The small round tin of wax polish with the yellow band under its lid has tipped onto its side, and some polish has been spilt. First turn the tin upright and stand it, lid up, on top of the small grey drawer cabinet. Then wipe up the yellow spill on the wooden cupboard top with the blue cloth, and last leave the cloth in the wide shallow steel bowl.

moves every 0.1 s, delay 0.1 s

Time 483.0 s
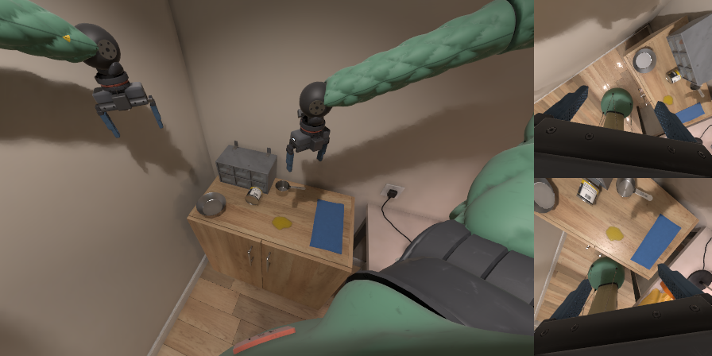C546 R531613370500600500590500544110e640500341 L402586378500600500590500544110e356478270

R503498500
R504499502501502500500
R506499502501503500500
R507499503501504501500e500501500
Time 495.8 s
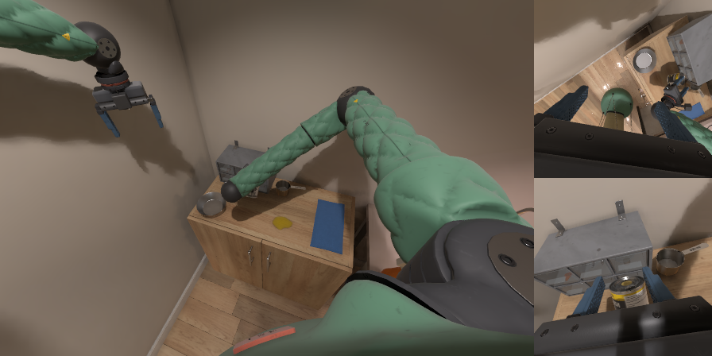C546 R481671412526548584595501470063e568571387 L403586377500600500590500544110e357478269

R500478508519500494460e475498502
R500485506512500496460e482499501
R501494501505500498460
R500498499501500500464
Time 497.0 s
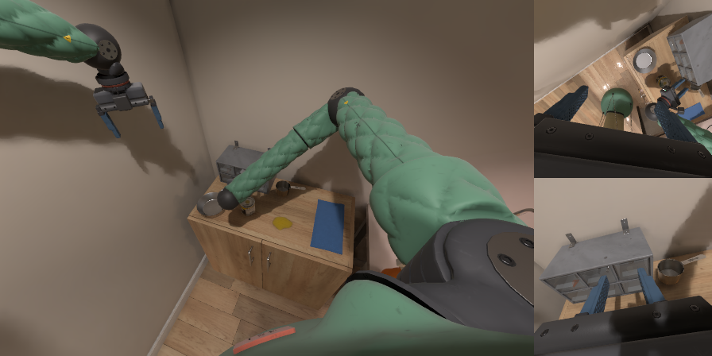C546 R479670406528543586595501469068e562573388 L403586377500600500590500544110e357478269

R488529458482501506540
R487536456483500505522
R488539458485500504500e492531495
R490535465488500504500e490527495
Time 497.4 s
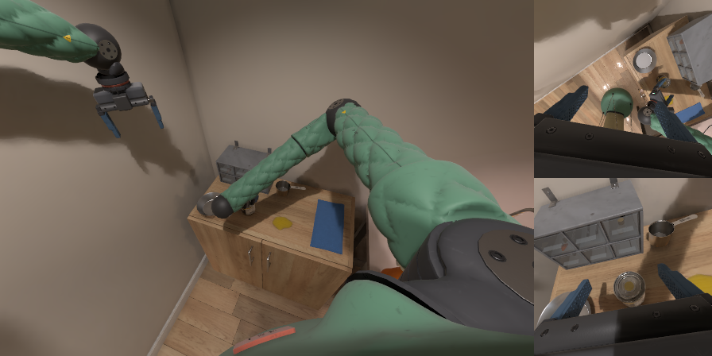C546 R474684389524564573595500469110e561583386 L403586377500600500590500544110e357478270

R492526473491501503500e492520496
R496513485495501502500
R499506492
hold
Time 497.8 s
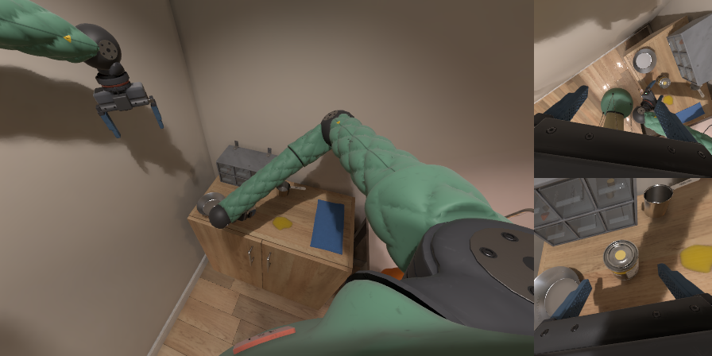C546 R471692382523571567595500467110e559588385 L403586377500600500590500544110e358478269

hold
hold
hold
R500498500
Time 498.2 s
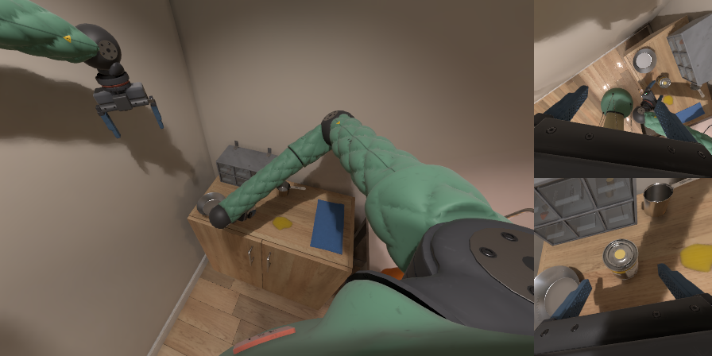C546 R471692382523571567595500468110e559588385 L403586377500600500590500544110e357478269

R501498500
hold
hold
R500499499
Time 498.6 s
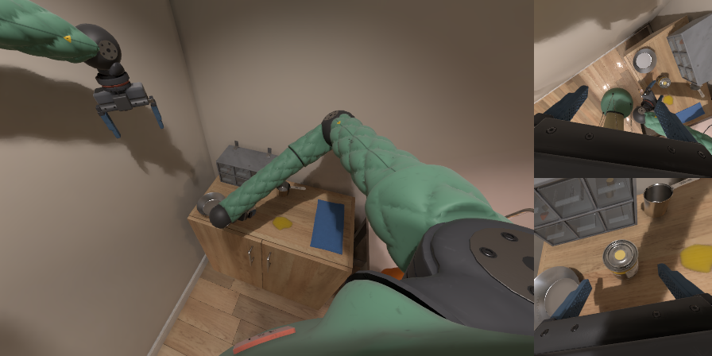C546 R472692382523571567595500468110e560588385 L403586377500600500590500544110e357478269

hold
R501501502
R503507508
R506516515
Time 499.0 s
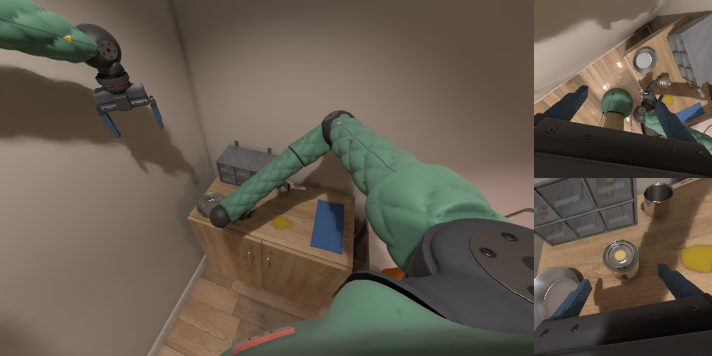C546 R472693384523571567595500468110e560589385 L403586377500600500590500544110e358478270

R509523523e502508498
R510526526e502508498
R509525525e501508498
R508522521e500510497
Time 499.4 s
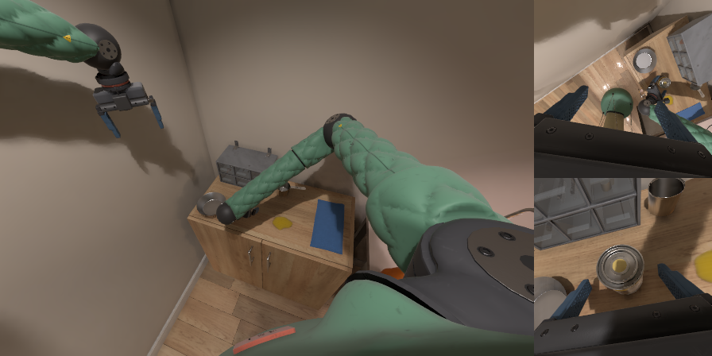C546 R475702393523571567595500467110e562590384 L403586377500600500590500544110e357478269

R506516516500499500500e499507498
R504510510
R502505504
hold
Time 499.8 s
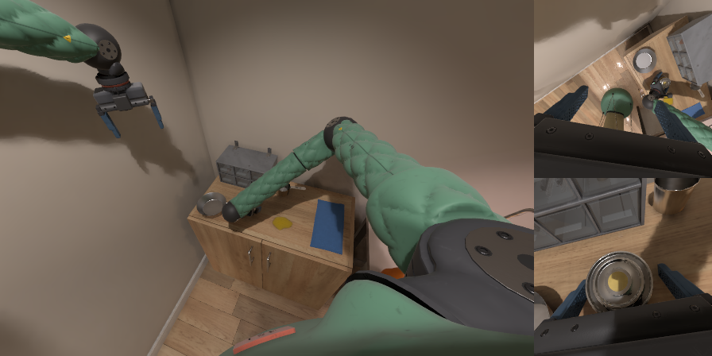C546 R477709399523571567595500468110e563593383 L403586377500600500590500544110e357478269

hold
hold
R500498499500500500460
R500498499500500500460
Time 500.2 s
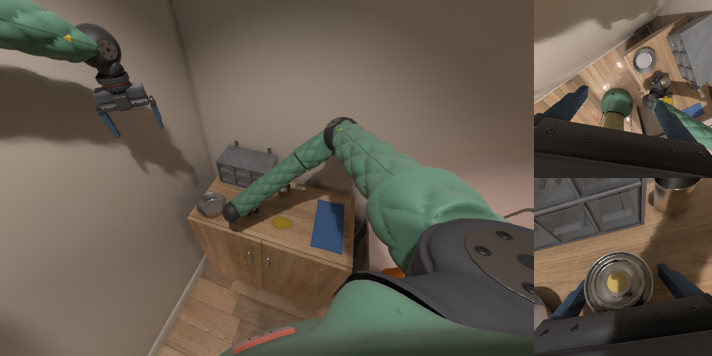C546 R477709399523571567595500468110e563593383 L403586377500600500590500544110e357478269

R500498499500500500460
R500499498500500500460
R500499498500500500490
R500499498500500500490
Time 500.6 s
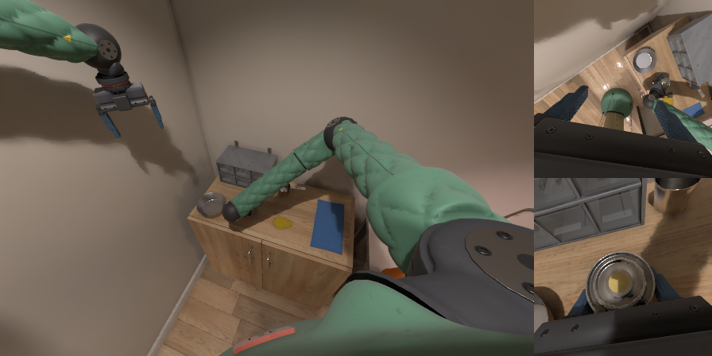C546 R477709399523571567595500468073e563593383 L403586377500600500590500544110e357478269

R500499499500500500490
hold
hold
hold
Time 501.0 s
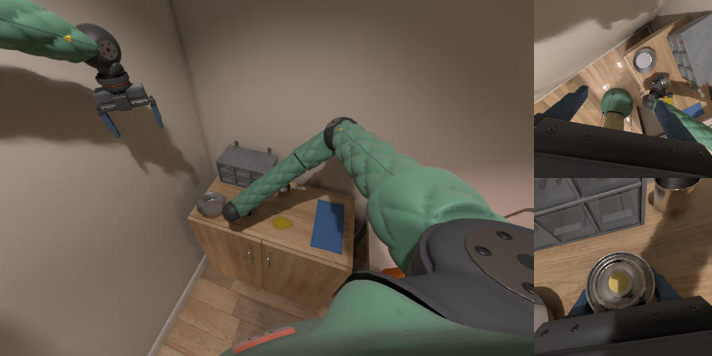C546 R477709399523571567595500468073e563593384 L403586377500600500590500544110e357478269

R500495499
R500484499
R499470499e502485504
R499454499e505475506
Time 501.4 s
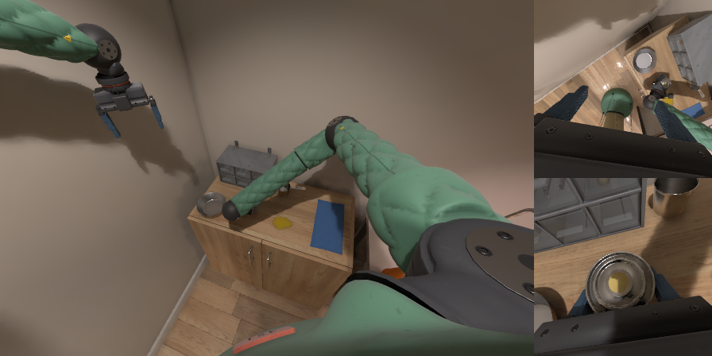C546 R478706399522571567595500468073e564592383 L403586377500600500590500544110e357478269

R498444500e506471506
R496443500e506472505
R494442501e504471505
R495443503e505472504
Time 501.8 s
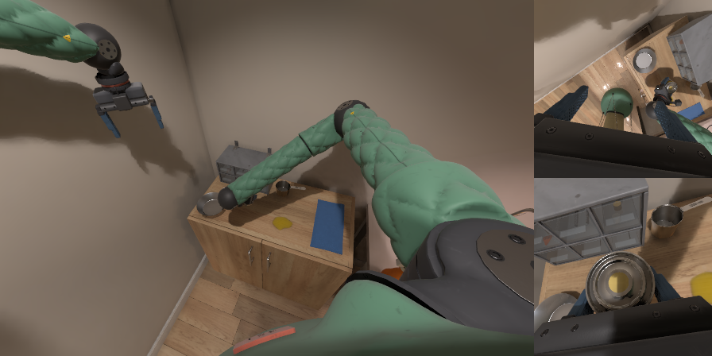C546 R476685399522571567595500468073e568580386 L403586377500600500590500544110e357478269

R496444510e506471503
R501453523e510476501
R507463536e514478500
R512479545e513485499
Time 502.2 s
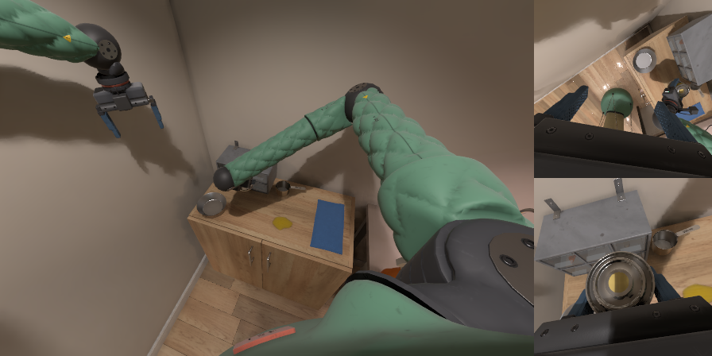C546 R476664408523571567595500468073e575566387 L403586377500600500590500544110e357478269

R514489551e511493498
R515496552e510498498
R515498550e506498499
R515499551e502499500
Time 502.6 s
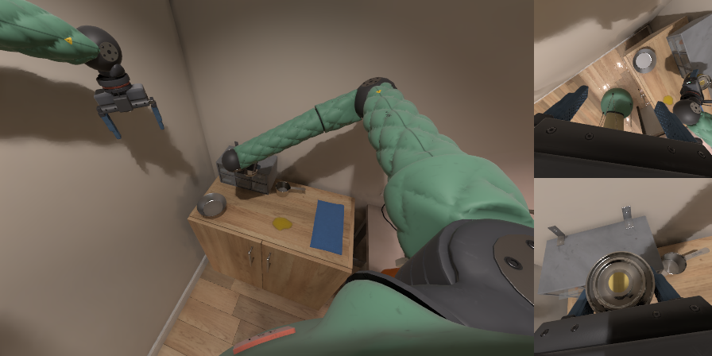C546 R481663427523571567595500468073e580564386 L403587377500600500590500544110e357478269

R513499549
R512503543
R510507532
R506511517
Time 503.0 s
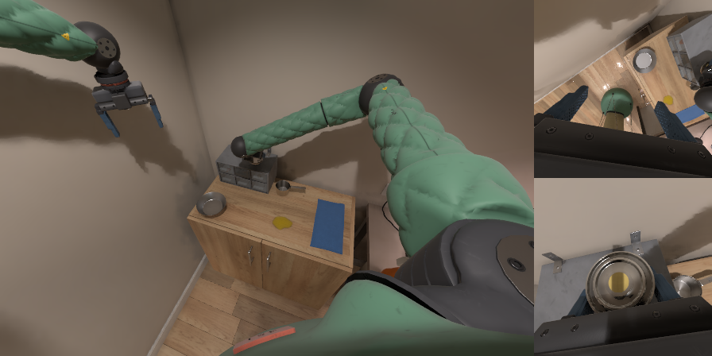C546 R487664448523571567595500468073e583562385 L403586377500600500590500544110e357478268

R502510505e488509502
hold
hold
R499498497
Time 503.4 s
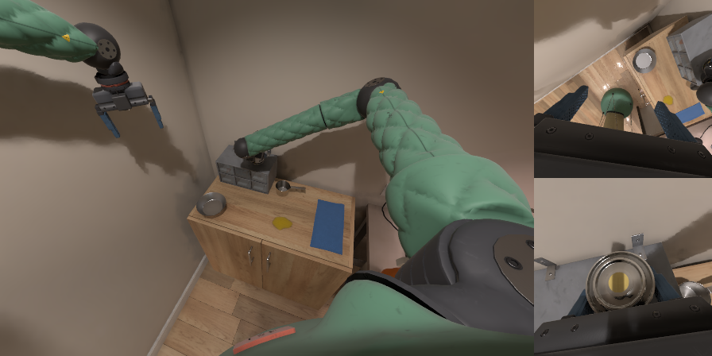C546 R488667449523571567595500468073e582564385 L403586377500600500590500544110e357478268

hold
hold
hold
R499497498
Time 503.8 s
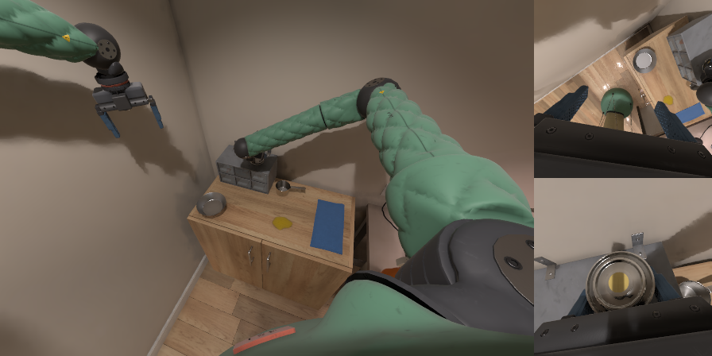C546 R488667449522571567595500468073e582564385 L403586377500600500590500544110e357478269

hold
hold
R499497498
hold
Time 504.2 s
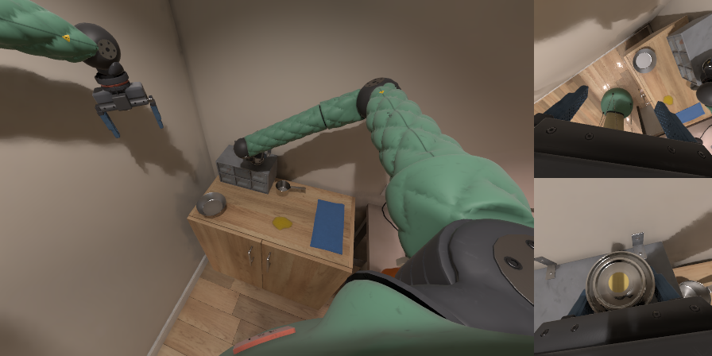C546 R488667449522571567595500468073e582564385 L403586377500600500590500544110e357478269

hold
R500499498
R500502498
R500503498
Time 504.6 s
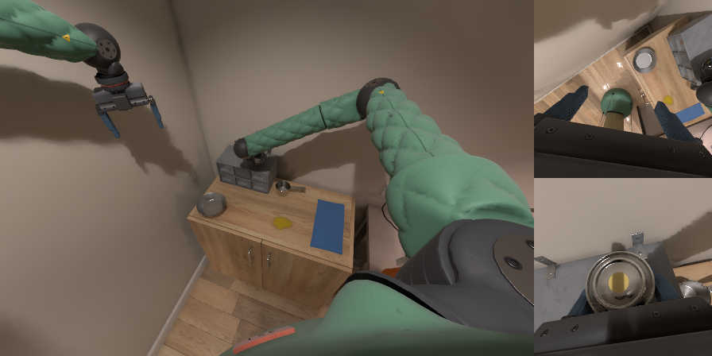C546 R488668449523571567595500468073e582564385 L403586377500600500590500544110e357478269

R499503499
R499503499
R500497498
hold
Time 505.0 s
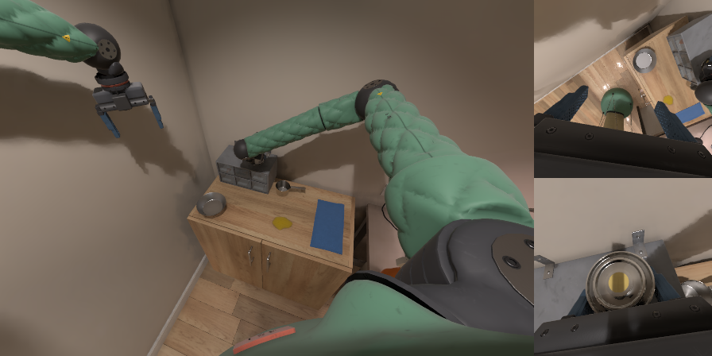C546 R488669450523571567595500468073e582566386 L403586377500600500590500544110e357478269

hold
hold
hold
hold
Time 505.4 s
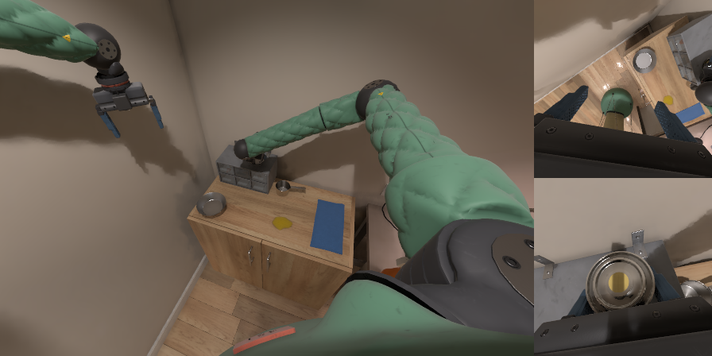C546 R488669449523571567595500468073e582565385 L403586377500600500590500544110e357478269

R499498498500500500537
hold
hold
hold
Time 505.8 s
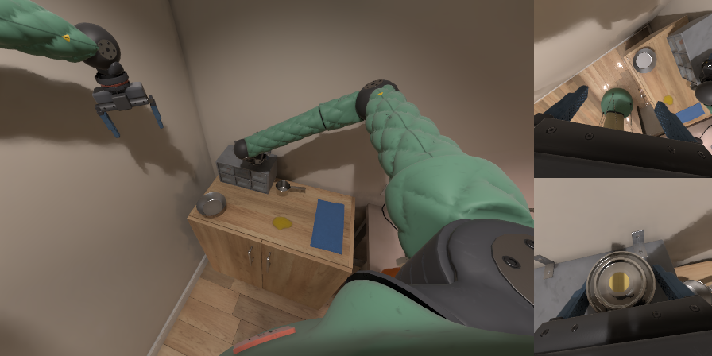C546 R488669449522571567595500468106e582565385 L403586377500600500590500544110e357478269

R499497498
R498491492
R495483484
R492474475e494491502
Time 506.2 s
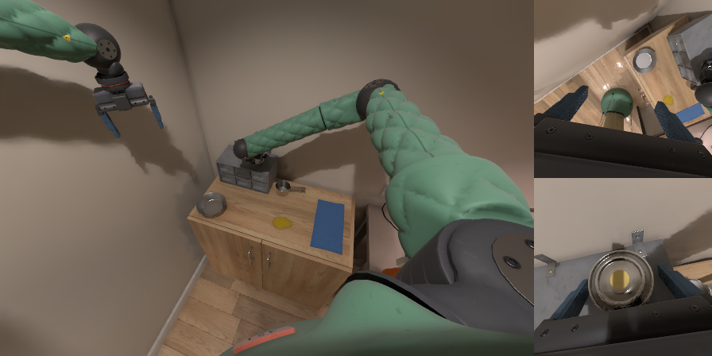C546 R487667448522571567595500468110e582565385 L403586377500600500590500544110e357478269

R489466468
R488463465
R489463466e493487502
R491471472 Le501507511
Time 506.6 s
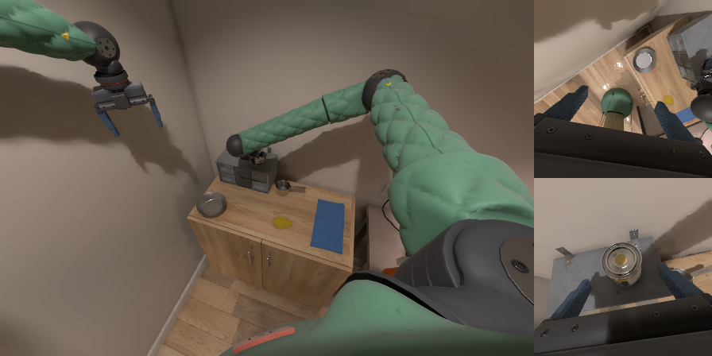C546 R483651434522571567595500468110e584557385 L403585377500600500590500544110e357478269

R493477480
R496487488
hold
hold
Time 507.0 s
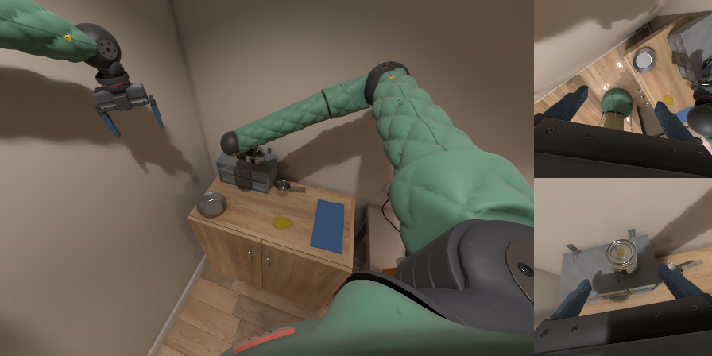C546 R481647429522571567595500468110e584554386 L403586377500600500590500544110e357478269

hold
R506504492498496499500
R514511485495490497500
R525521477492484495500
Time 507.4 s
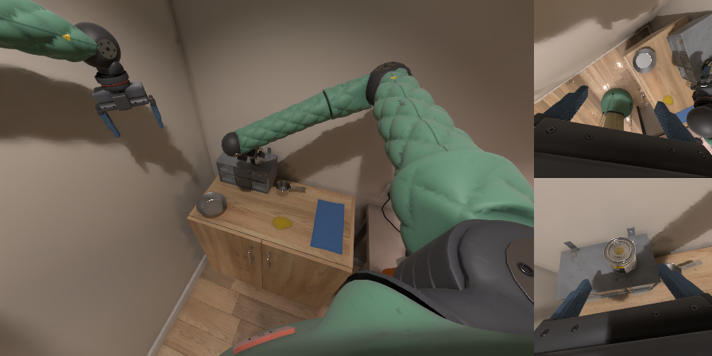C546 R483648427521572566596498472110e585554385 L403586377500600500590500544110e357478269

R533528471489479494500
R537532467488476494500e540505487
R537532467488476494500e539501486
R536532466487476494500e539506484
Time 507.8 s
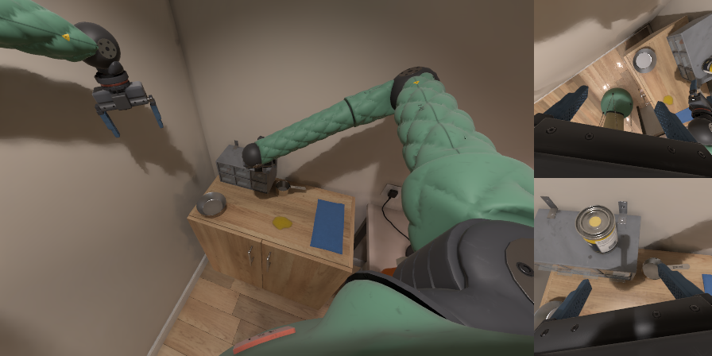C546 R495660416508580559599488502110e600556380 L403586377500600500590500544110e357478269

R535531467487477494500e540516481
R537532466487477494500e540518479
R537530467488477494500e538517478
R539529468488477494500e537514477
